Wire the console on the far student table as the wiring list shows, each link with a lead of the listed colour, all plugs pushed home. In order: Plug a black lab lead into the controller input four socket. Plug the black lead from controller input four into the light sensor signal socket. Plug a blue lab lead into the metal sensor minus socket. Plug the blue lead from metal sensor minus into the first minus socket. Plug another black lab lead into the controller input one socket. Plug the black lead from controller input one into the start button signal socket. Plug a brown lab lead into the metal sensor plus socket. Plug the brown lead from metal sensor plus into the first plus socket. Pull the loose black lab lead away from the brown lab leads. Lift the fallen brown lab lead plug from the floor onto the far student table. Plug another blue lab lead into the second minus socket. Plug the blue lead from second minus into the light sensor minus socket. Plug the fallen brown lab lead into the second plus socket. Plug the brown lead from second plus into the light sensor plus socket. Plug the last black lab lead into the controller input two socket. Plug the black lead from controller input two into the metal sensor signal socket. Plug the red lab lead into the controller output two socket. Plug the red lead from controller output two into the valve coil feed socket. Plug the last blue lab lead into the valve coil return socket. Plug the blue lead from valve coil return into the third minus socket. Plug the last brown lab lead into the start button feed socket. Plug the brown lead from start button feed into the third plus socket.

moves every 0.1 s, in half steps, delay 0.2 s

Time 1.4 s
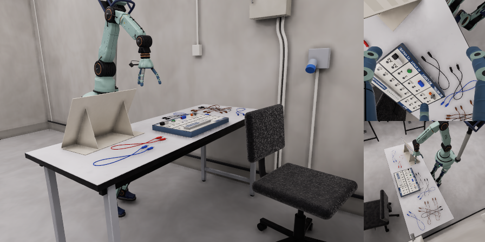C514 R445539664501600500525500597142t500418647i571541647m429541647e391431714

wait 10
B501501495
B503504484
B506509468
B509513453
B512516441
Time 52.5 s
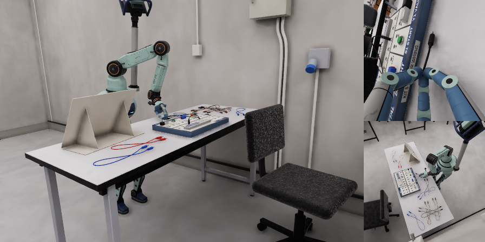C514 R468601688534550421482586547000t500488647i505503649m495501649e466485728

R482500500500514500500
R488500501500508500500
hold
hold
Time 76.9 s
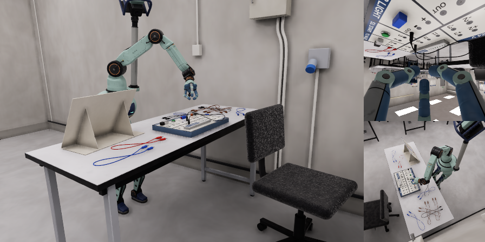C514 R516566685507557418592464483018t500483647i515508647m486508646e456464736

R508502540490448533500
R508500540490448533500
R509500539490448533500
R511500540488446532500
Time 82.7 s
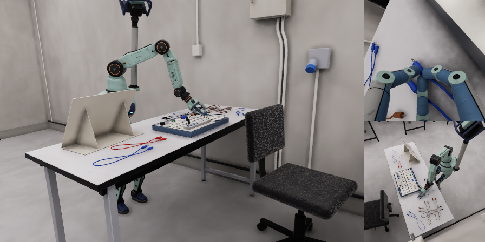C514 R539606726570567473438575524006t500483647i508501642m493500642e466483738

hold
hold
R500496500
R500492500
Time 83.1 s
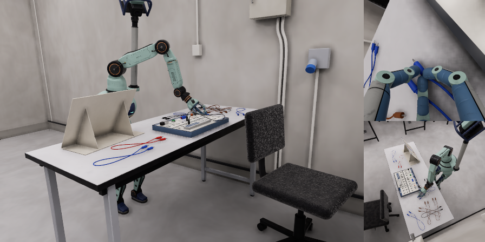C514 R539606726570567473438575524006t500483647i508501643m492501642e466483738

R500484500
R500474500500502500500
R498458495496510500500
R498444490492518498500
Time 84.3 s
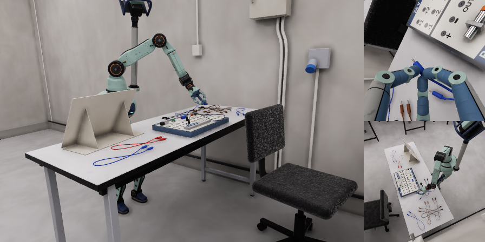C514 R538582722549564440452577543006t500483647i508501643m493501642e460470748

R500458470529552509500
R499462463534552509500
R497470458541548508500
R495476454546544506500
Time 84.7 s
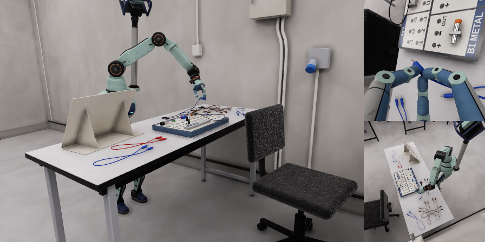C514 R537572717521575438470566569005t500483647i507501642m493501642e459468746

R494482452549540505500
R494490452552536505500
R492496451554534501500
R490498450556530498500
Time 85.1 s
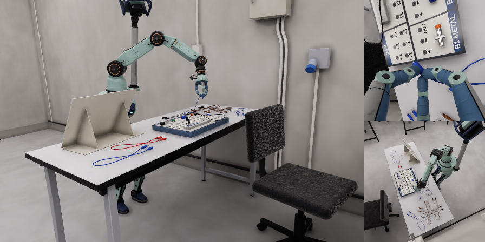C514 R535567708500593463494537593005t500483647i507501642m493501642e459469735

R491502448558528492500
R490506450559526490500
R489512451558524488500
R490516454558522483500
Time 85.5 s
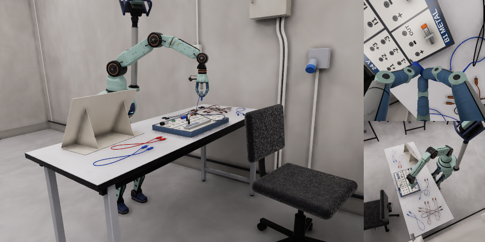C514 R533567699498600504516497599005t500483647i507501642m493501642e457472719

R488522458559522479500
R488530462554522479500
R491550470542518484500
R492568480526510489500
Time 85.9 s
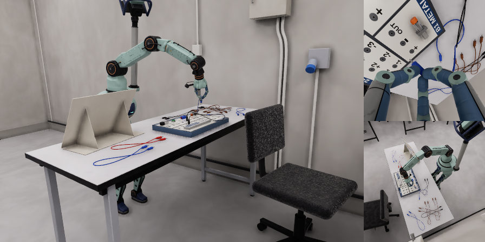C514 R532569691514589544528454584005t500483647i507501642m493501642e454480702

R496570491512504495500
R497558496
R499534502
hold
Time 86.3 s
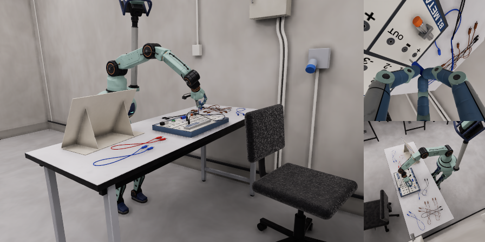C514 R531581687526576560529435570005t500483647i507501642m493501642e453492693

hold
hold
R499504497506502497500
R497506496514502494500
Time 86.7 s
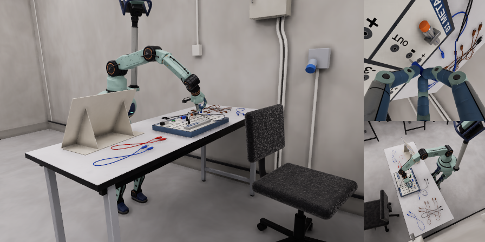C514 R531585687526575560530434569005t500483647i507501642m493501642e453495693

R496506495517500493500
R496506495517500493500
R497508496516500490500
R499508497515500492500
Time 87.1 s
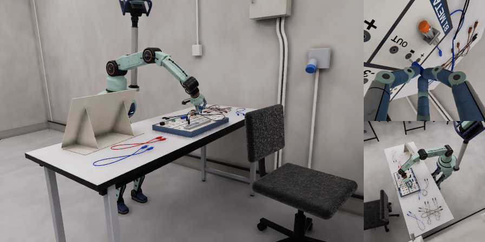C514 R530586687529569566528428564005t500483647i507501642m493501642e453499690

R499506497509500496500
R498506499
R500506500503500499500
R500508500
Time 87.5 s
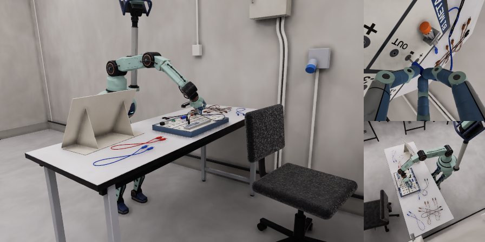C514 R530587686532561573524421556005t500483647i507501642m493501642e452505687

R500508500500500500500
R500506500
hold
hold
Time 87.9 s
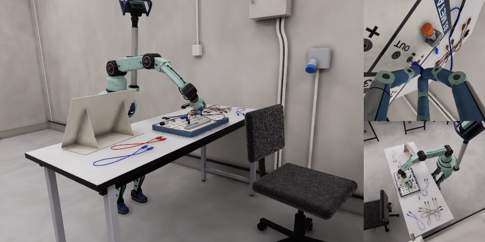C514 R530589686532560573523420556005t500483647i507501642m493501642e452507687

hold
R501506498
R499510497
R499510497494500503500
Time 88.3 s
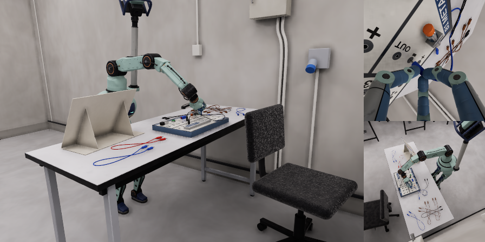C514 R530589686532560573523420556005t500483647i507502642m493502642e452507687

R500508500487500507500
R501506503483500507500
R499506502483500507500
R500506500483500507500
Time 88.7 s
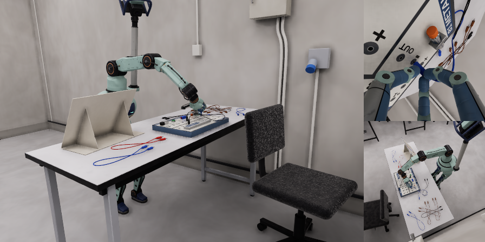C514 R530591686530564570525423559006t500483647i508503643m493503643e452506688

R502508501486500506500
R500512500491500504500
R498516499
R498520499i491494494
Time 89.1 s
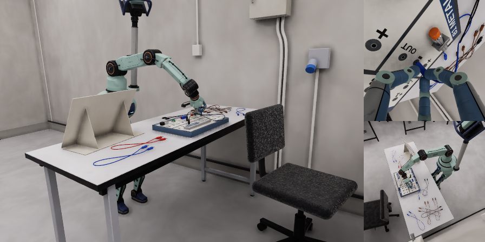C514 R530591686528573563528432567007t500483647i508505643m493505643e453500690

R500522500m509493494
R500522500
R500520500m508494495
hold
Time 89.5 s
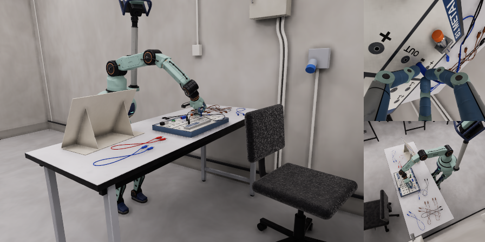C514 R530592685527574562529433568008t500483647i508506643m493506643e453501690

hold
hold
R501508503i508501504m491501504
R501500503i509501505m489501505
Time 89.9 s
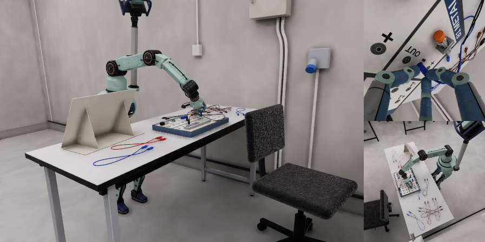C514 R530593685528574562529432568010t500483647i508508643m493508643e453502690

R501496503i511502505m488502505
R502488501i505502502m493502502
R500490500i500501500m500500499
R500492500i498500499m503500499
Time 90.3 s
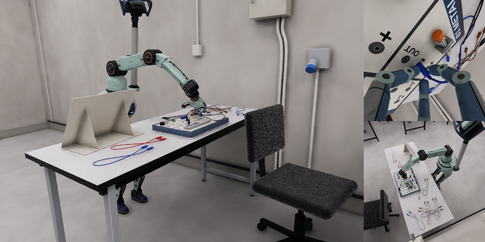C514 R530592685527574561529433568021t500483647i517508648m483509648e453501690

R498488495i498500499
R497480489
R492470480
R489460474
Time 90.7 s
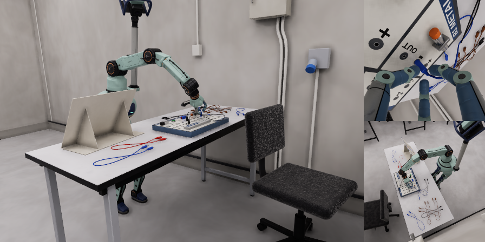C514 R530590685527574561529433568020t500483647i516509647m484509647e453499691

R491444482503508504500
R496434495506520510500
R498442504514534516500
R500458509520544522500
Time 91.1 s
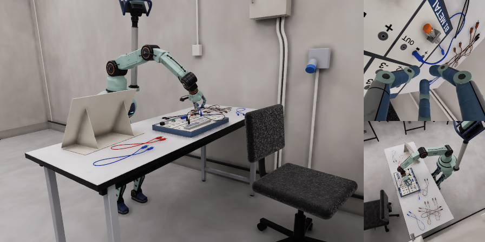C514 R528579681528574561533433566019t500483647i516509647m485509647e451493689

R501470516523548526500
R503476524525550526500
R504480531526548527500
R503486533528546528500
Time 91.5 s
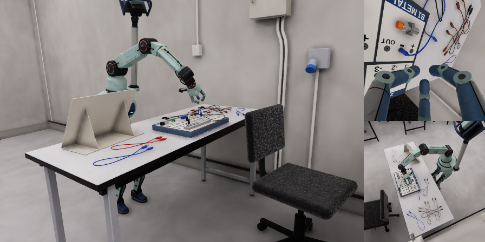C514 R528570683537570561563433540019t500483647i516509647m485509647e447483691

R505490534528546528500
R504494536528546528500
R505494539530544529500
R505498539530544529500
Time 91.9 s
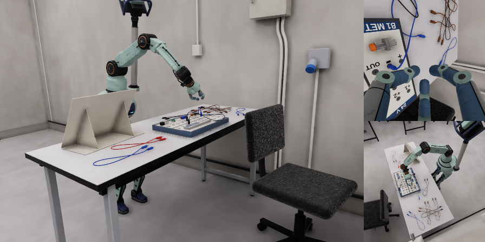C514 R529567690543566561581442505019t500483647i516509647m485509647e446476694

R504498536530544529500
R504500536531542532500
R506500537531542532500
R505502539531542532500
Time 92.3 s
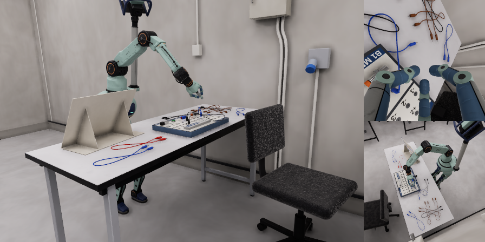C514 R531567699550562560586468460019t500483647i516509647m485509647e445471698

R505502539530542529500
R505502539532542530500
R506504537531542532500
R506508537531542532500
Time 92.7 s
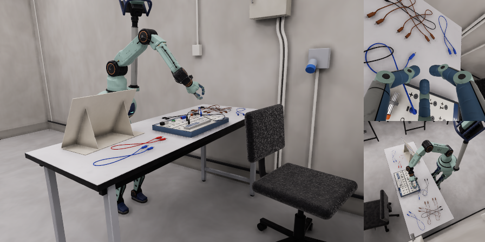C514 R532567707555560558572500431019t500483647i516509647m485509647e446468702

R506510535531542532500
R506514535532542530500
R506518532532542530500
R507522531531542532500
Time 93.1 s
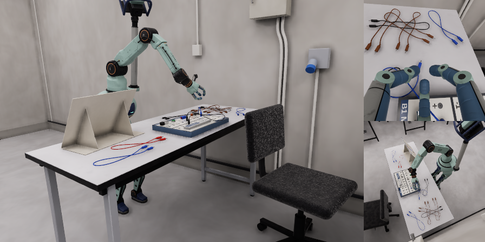C514 R534569715558560554543533416019t500483647i516509647m485509647e447465706

R508526524531540532500
R507530522532542530500
R505532516530544529500
R505532512529544531500
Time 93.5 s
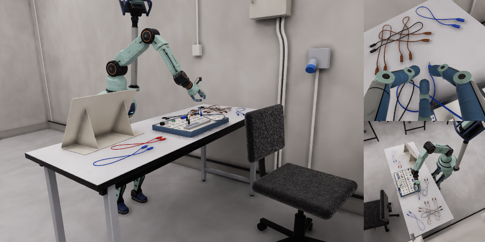C514 R535573720560561551511557419019t500483647i516509647m485509647e449466710

R504534509530544529500
R504536505528544528500
R504536505528544528500
R506538505527542526500
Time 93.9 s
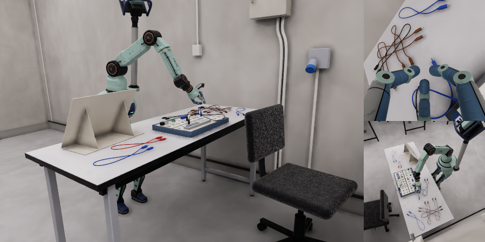C514 R537581723562564545467574441019t500483647i516509647m485509647e452469712

R506546505517528516500
R507552504
R505536503
hold
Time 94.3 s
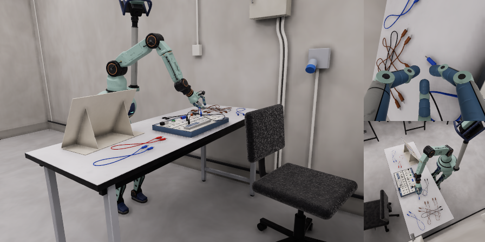C514 R538591724563567540444575464019t500483647i516509647m485509647e455474713

R498500499500500500500
hold
R500500500
hold
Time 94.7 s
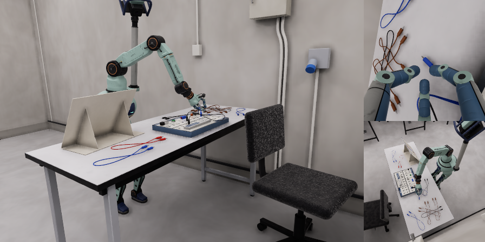C514 R538594724563567540444575464019t500483647i516509647m485509647e457477712

hold
R518526514499498502500
R532550526499494502500
R529552522
R515538510
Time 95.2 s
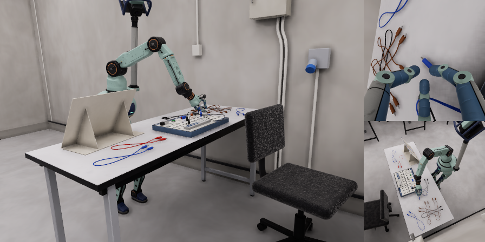C514 R541597726562567541444574463019t500483647i516509647m485509647e459479713

R504526502
R500518500
R500510500
hold
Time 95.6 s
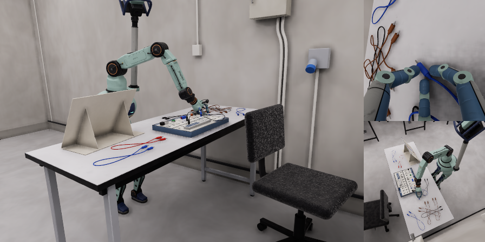C514 R544605728561567542444574462018t500483647i515508646m485508647e463488714

hold
Ri484493492m517492491
Ri483492491m518492490
hold
Ri490497495m509498495
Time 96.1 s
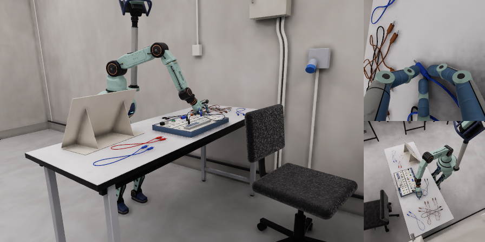C514 R544606728561567542444574462014t500483647i513506645m487506646e463489714

Ri491500496
hold
R500500500
hold
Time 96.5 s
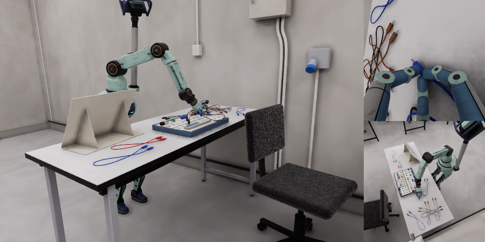C514 R544606728561567542444574462005t500483647i508501642m493501642e463489714

hold
R500496500
R500490500
R500482500
R500474500498498499500
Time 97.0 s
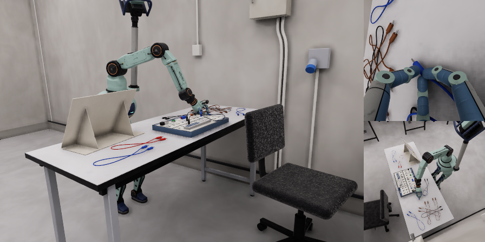C514 R544606728561567542444574462005t500483647i508501642m493501642e463489714

R500460496492488494500
R503446490485478485500
R502448488478466477500
R502454488474458473500
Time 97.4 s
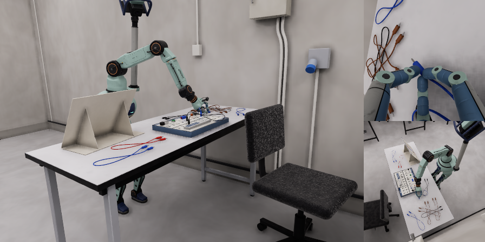C514 R544600728561567542447574458005t500483647i507501642m493501642e461484714

R503458490470454471500
R502458492468454470500
R501458489469454468500
R502458488469454468500
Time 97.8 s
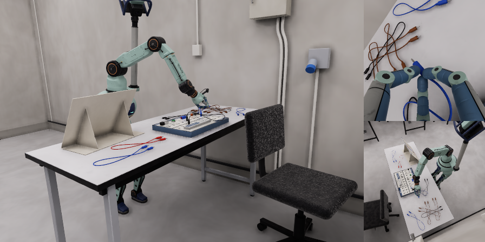C514 R544590726561564546472572436005t500483647i507501642m493501642e458479712

R504460484469456468500
R504462484469456468500
R503464481468456467500
R504464475468458467500
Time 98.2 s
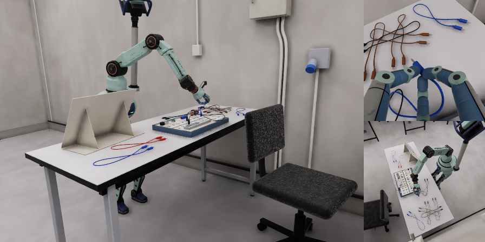C514 R545580723559562551519552416005t500483647i507501642m493501642e455475711

R506468471468458467500
R507470470468456467500
R505476464467458469500
R507480461465458468500
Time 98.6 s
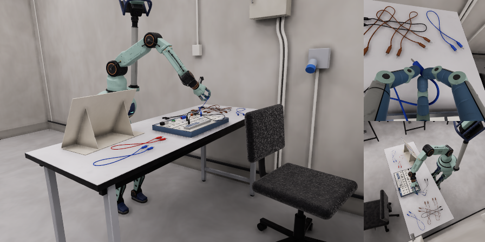C514 R545572718557561555555521419005t500483647i507501642m493501642e453473709

R507486461467458469500
R506490458467458469500
R507492456465458468500
R507496456465458468500
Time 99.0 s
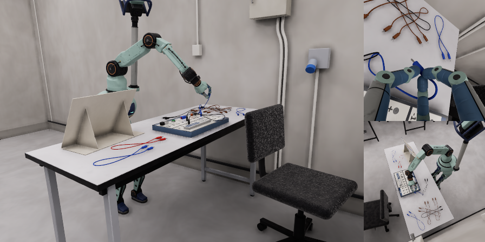C514 R546568711554562556577490437005t500483647i507501642m493501642e452474705

R507500456464458470500
R507500456466456471500
R507502456466456471500
R507504456466456471500
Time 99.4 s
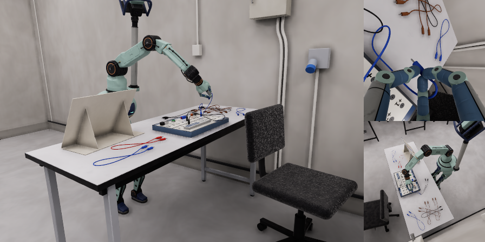C514 R547567700551566556585454475005t500483647i507501642m493501642e452478702

R508508459465456472500
R507512461464456474500
R506516463466454475500
R507526465467454476500
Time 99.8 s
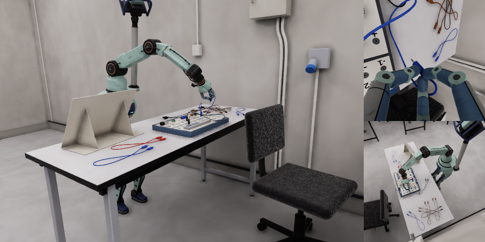C514 R549568691547570554575436518005t500483647i507501642m493501642e454485698

R505546473475466483500
R502562483485480490500
R502564492492490494500
R502556496
